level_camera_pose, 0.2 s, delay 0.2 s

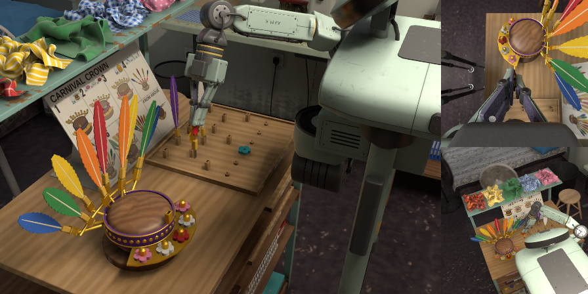R -54 610 1034, -20 89 -42, -90 0 43, 2. Base. Camera 874, 0 56 83, 100 -1 0
R486652509480589458410500543002 B500500500

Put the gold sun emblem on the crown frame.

R479649483480588458410500543000
